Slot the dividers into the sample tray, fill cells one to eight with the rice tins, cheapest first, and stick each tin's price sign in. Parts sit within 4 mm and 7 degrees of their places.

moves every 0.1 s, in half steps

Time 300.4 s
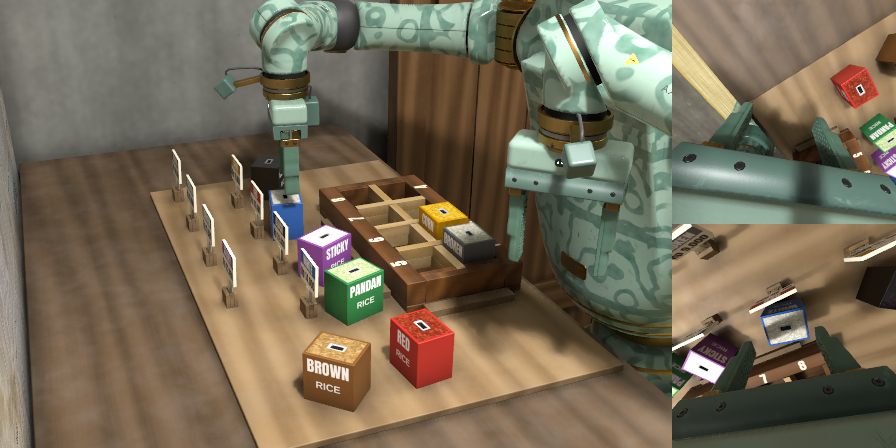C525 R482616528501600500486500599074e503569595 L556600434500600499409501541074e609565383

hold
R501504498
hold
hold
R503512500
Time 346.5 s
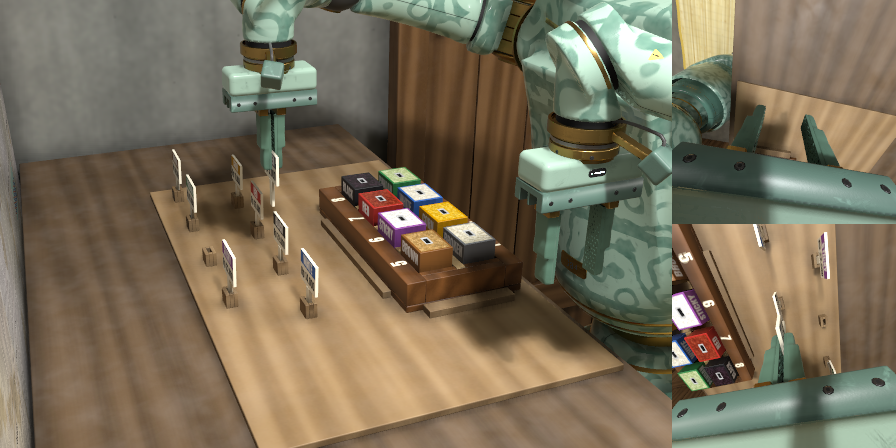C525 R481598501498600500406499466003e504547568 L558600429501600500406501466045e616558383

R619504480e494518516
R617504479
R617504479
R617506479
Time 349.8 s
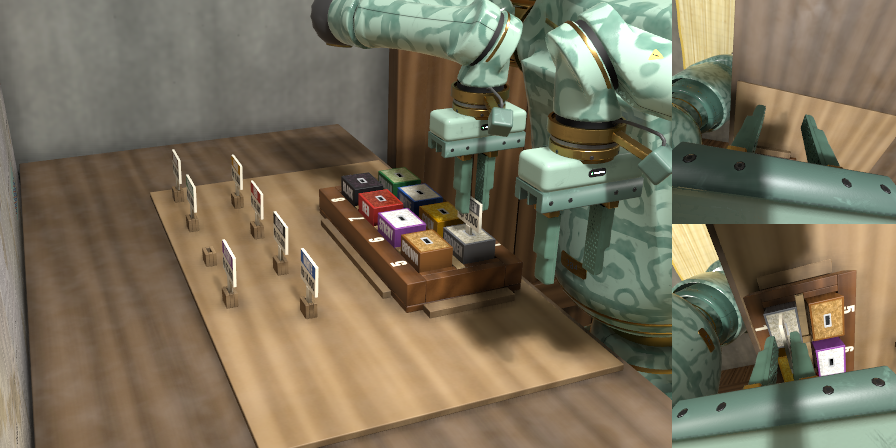C525 R543608491500600500406500465017e506556548 L558600429501600499406501466045e616559383

R485454511
R467462527502500501505
R443480546
R424498559
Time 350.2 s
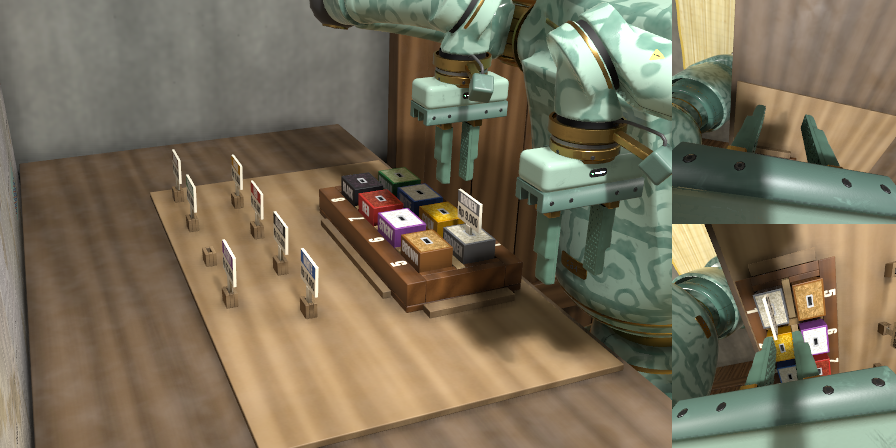C525 R535600496500600500406500465022e504551557 L558600429501600499406501466045e616559383

R420508564
R419510562
R419508562
R419510565
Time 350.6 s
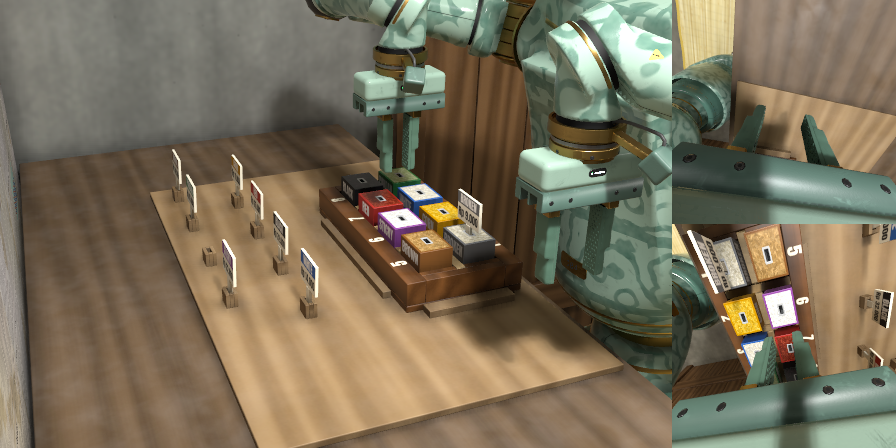C525 R518602509500600500406500465022e502551576 L558600429501600499406501466045e616559383

R419510565
R420510564500502500500
R419508562
R419508562
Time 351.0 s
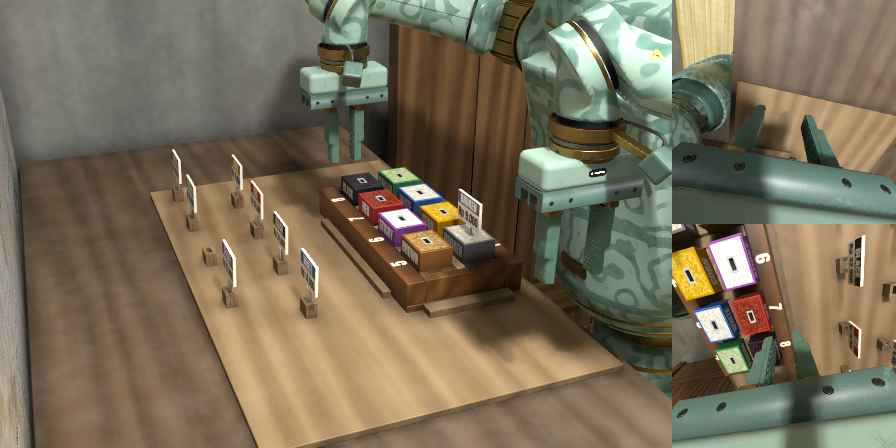C525 R500604523501600500406501466022e505553593 L558600429501600499406501466045e616559383

R419510562
R420510564
R420510564
R420508564
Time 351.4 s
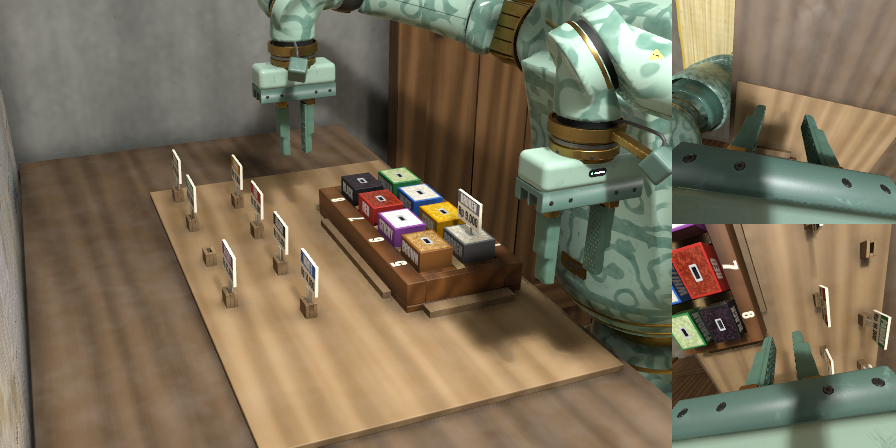C525 R483606536501600500406501466022e508553603 L558600429501600499406501466045e616559383

R419508562
R421510559
R425514557
R442518548
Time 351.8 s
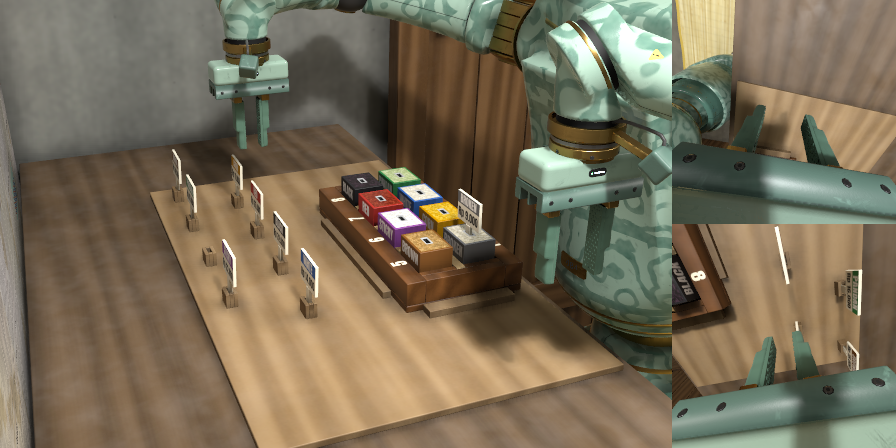C525 R466608549501600500406501466022e509554607 L558600429501600499406501466045e616559383

R460524532
R479522516
hold
R501502498
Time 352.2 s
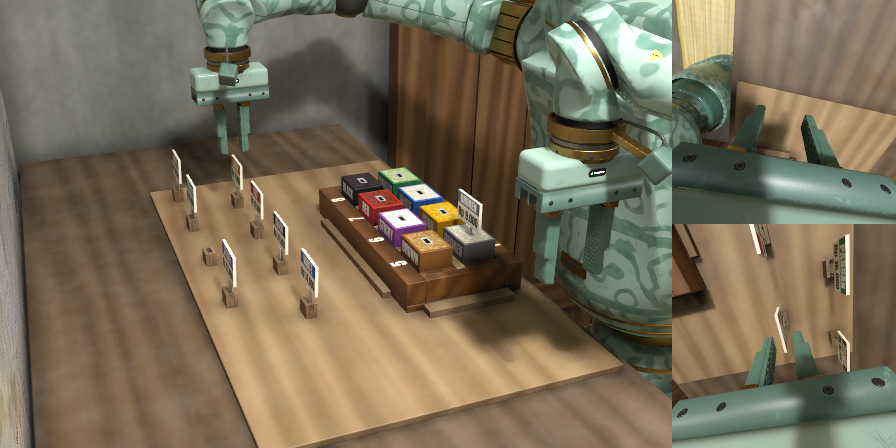C525 R460612554501600500406501466022e509556607 L558600429501600499406501466045e616559383

hold
hold
R505512497
R505526497500502500500
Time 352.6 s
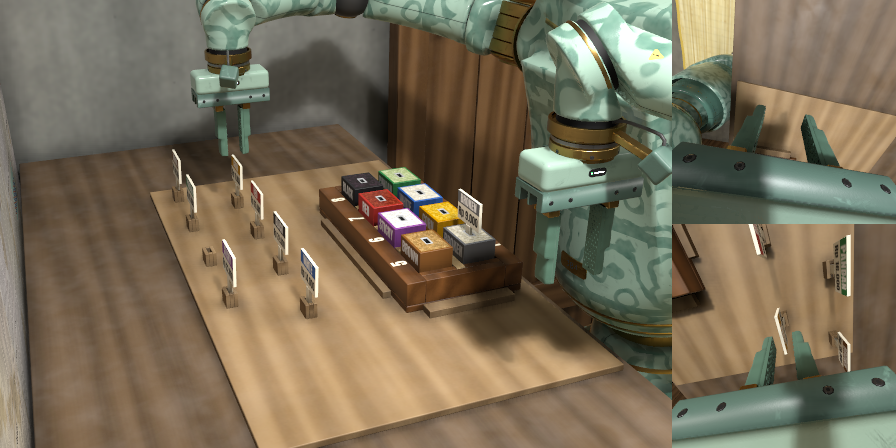C525 R460613554500600500406500466022e509556607 L558600429501600499406501466045e616559383

R504534498
R504536498
R504532498
R504526498
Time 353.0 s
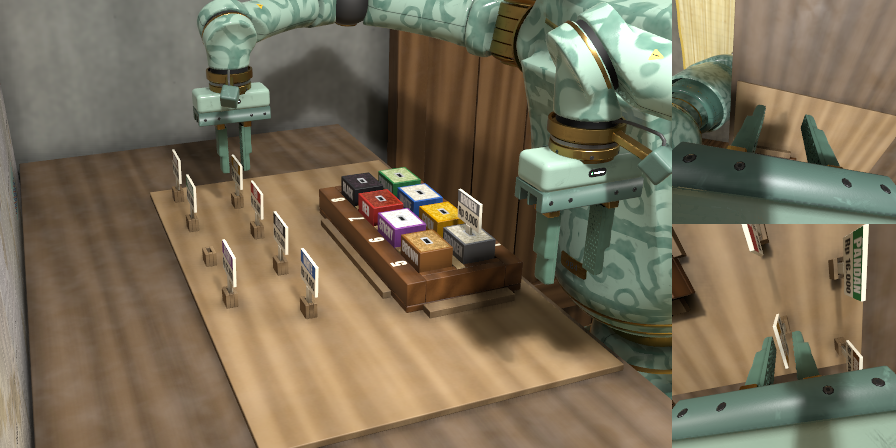C525 R460620554500600500406500467022e509560607 L558600429501600499406501466045e616559383

hold
R504504498
hold
R504500498500500500478
hold
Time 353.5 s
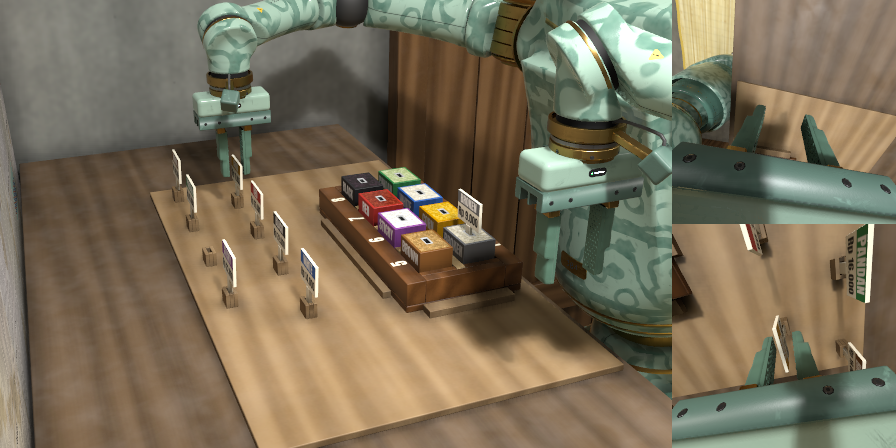C525 R460621554500600500406500467017e508561607 L558600429501600499406501466045e616559383

hold
hold
R504492498
R504478498
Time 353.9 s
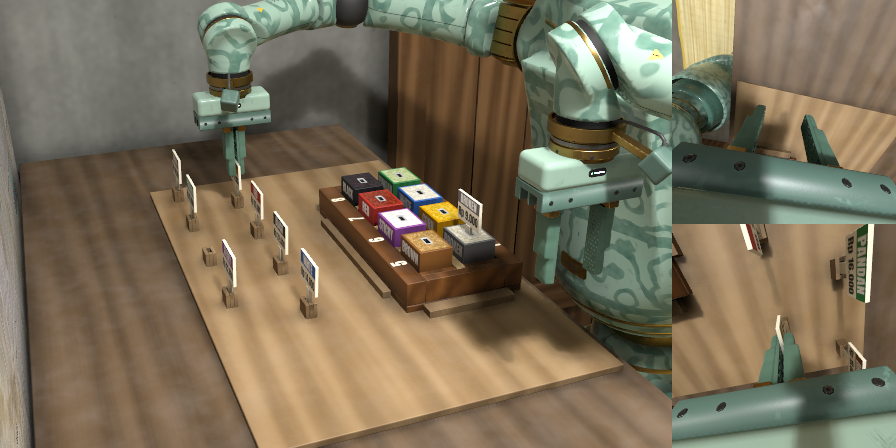C525 R460621554500600500406500467003e508561607 L558600429501600499406501466045e616559383

R504462498
R505454497
R516444490
R532434480
